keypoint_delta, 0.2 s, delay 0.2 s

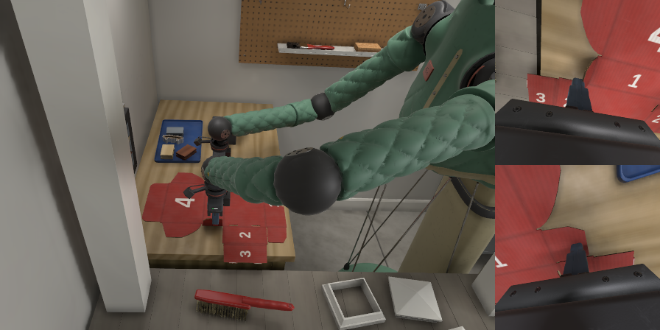R -58 976 1187, 0 100 1, -2 -1 100, 0. L -51 924 876, 0 100 -1, -2 1 100, 0. Base. Camera 1771, 4 62 79, 100 -6 0

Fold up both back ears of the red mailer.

R499497505501500499501501499 L499527560499500506499501497 B500500500
